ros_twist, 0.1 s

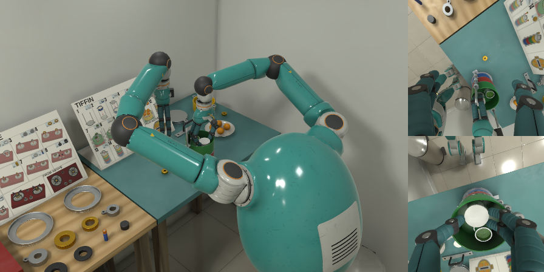R 424 47 1029, 0 -1 -100, 4 100 -1, 39, tips 0 -28 145, 12 29 146, -12 26 146. L 464 203 1148, 1 0 -100, 90 -43 1, 126, tips 0 75 146, 12 -74 147, -12 -74 147. Base. Camera -633 823 1945, 66 -49 -57, -59 -81 0

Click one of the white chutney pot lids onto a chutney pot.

right_twist: {linear: {x: 0.002, y: 0.000, z: 0.018}, angular: {x: 0.00, y: 0.00, z: 0.00}}
right_gripper: {position: 0.044}
right_thumb: {thumb_x: 0.000, thumb_y: -0.012, thumb_z: 0.002}
right_index: {index_x: 0.000, index_y: 0.013, index_z: 0.000}
right_middle: {middle_x: 0.000, middle_y: 0.014, middle_z: 0.001}
left_twist: {linear: {x: 0.000, y: 0.000, z: 0.000}, angular: {x: 0.00, y: 0.00, z: 0.00}}
left_gripper: {position: 0.126}
left_thumb: {thumb_x: 0.000, thumb_y: 0.000, thumb_z: 0.000}
left_index: {index_x: 0.000, index_y: 0.000, index_z: 0.000}
left_middle: {middle_x: 0.000, middle_y: 0.000, middle_z: 0.000}
cmd_vel: {linear: {x: 0.000, y: 0.000}, angular: {z: 0.00}}
